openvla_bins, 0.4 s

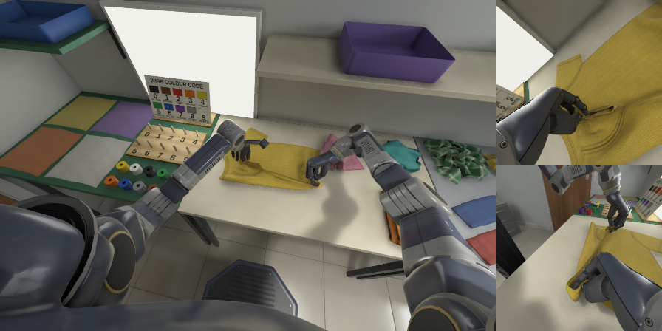R 251 74 699, -12 93 35, -98 -17 12, 0, tips 2 55 116, 20 37 117, 7 46 63, -10 43 56, -22 42 51. L -22 -20 769, -4 73 69, -20 67 -72, 0, tips 16 -58 117, 29 -53 124, 4 -58 126, -12 -51 121, -28 -54 109. Base. Head 11 55. Camera 1411, 0 -57 -82

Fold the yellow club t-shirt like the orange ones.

125 123 136 145 130 125 0 128 128 128 128 128 128 128 128 128 128 128 128 128 128 128 125 131 131 131 128 128 0 128 128 128 128 128 128 128 128 128 128 128 128 128 128 128 128 128 128 128 128
